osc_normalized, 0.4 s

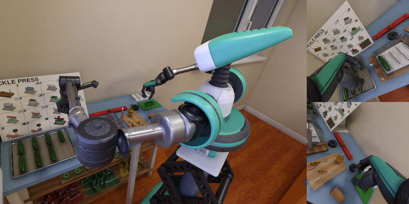R 448 -138 153, 0 0 -100, 98 18 0, 18, tips 15 30 125, 24 63 125, 6 63 126, -10 40 66, -21 39 60. L 522 339 187, -20 7 -98, -94 26 21, 35, tips 15 -22 124, 24 -71 126, 7 -71 126, -10 -40 66, -21 -39 60. Base. Camera -96 680 718, 44 -73 -52, -80 -59 15

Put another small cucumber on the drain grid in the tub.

[0.000, 0.000, 0.000, 0.000, 0.000, 0.000, 0.63, 0.000, 0.000, 0.000, 0.000, 0.000, 0.000, 0.000, 0.000, 0.000, 0.000, 0.000, 0.000, 0.000, 0.000, 0.000, 0.019, 0.116, -0.076, 0.023, -0.065, 0.434, 0.28, 0.000, 0.000, 0.000, 0.000, 0.000, 0.000, 0.000, 0.000, 0.000, 0.000, 0.000, 0.000, 0.000, 0.000, 0.000, 0.000, 0.000, 0.000]
